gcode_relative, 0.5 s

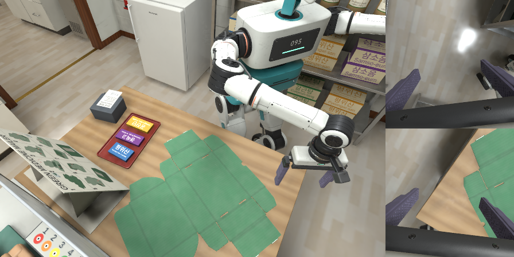R 567 -221 941, 0 0 -100, -43 -90 0, 128. L 570 252 940, 0 0 -100, -42 -91 0, 128. Base. Camera 758 -633 1620, -60 20 -77, 36 93 -4

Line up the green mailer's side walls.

M100 (base) 56.4 0.0 0.0
